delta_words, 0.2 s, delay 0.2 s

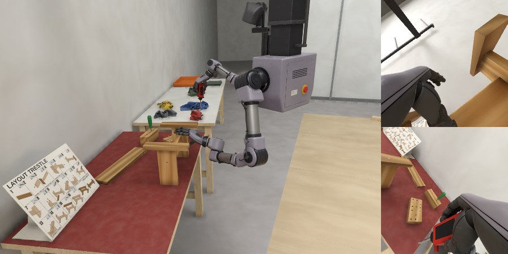R 49 444 1968, -9 99 13, -99 -8 -8, 31, tips -7 20 121, 22 61 123, 5 70 125, -13 77 122, -32 66 110. L -88 609 1462, -89 41 22, 38 91 -15, 96, tips 15 12 123, 26 -105 124, 5 -106 125, -16 -106 122, -40 -102 103. Base. Camera 801, -2 34 94, 100 6 0

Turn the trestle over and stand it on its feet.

R up 1 tipaway 0 close 15t517547483i498480491m500483493r502492499l501500500 L right 8 down 50 near 9 tipaway 6 ccw 4 tipleft 17t500500500i500500500m500500500r500500500l501501500 B500500500
